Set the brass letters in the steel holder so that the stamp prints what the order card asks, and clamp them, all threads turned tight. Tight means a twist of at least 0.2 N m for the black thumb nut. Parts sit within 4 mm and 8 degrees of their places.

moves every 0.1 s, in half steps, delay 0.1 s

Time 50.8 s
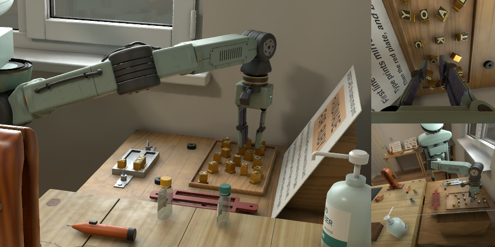C518 R546628625500600500408500539028e475573568

R500526500
R500524500
R500518500
R500510500
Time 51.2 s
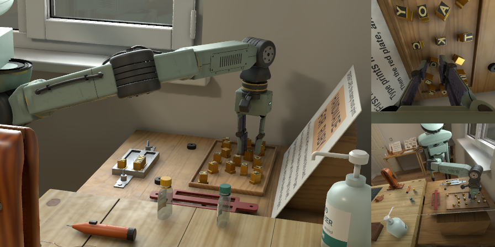C518 R545633625500600500408500539028e476574567

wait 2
R500500500
hold
R500500500500500500483
hold
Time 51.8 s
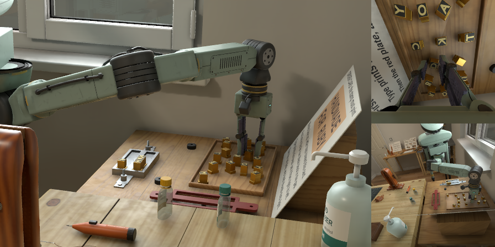C518 R546634625500600500408500539028e476575567

hold
hold
hold
hold
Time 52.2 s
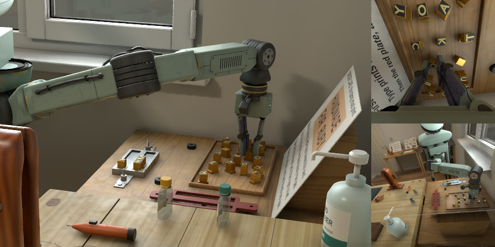C518 R545634625500600500408500539018e476575567

R500498500
R500486500
R500468500
R500454500
